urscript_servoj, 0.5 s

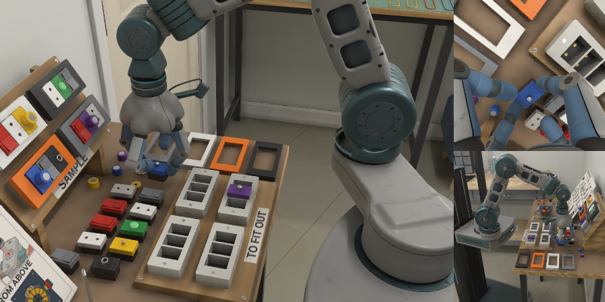R joints 46 -69 19 107 0 55 -79, 518 25 904, 0 0 -100, -20 98 0, 48, tips 0 -33 129, 28 0 159, 0 34 127, -28 0 159. Torso joints 553. Base. Camera 37 584 1453, 41 -70 -58, -86 -51 0
servoj([0.8084, -1.2124, 0.3255, 1.8604, 0.0061, 0.9547, -1.3746])
rq_move(179)
set_thumb([0.000, -0.033, 0.129])
set_index([0.028, 0.000, 0.159])
set_middle([0.000, 0.034, 0.127])
set_ring([-0.028, 0.000, 0.159])
set_torso([0.553])
set_base([0.000, 0.000, 0.0000])

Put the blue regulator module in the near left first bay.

servoj([0.7591, -1.4157, 0.0812, 2.0471, 0.0123, 1.0152, -1.1731])
set_index([0.021, 0.000, 0.157])
set_middle([0.000, 0.033, 0.128])
set_ring([-0.021, 0.000, 0.157])
set_base([0.000, 0.000, 0.0004])
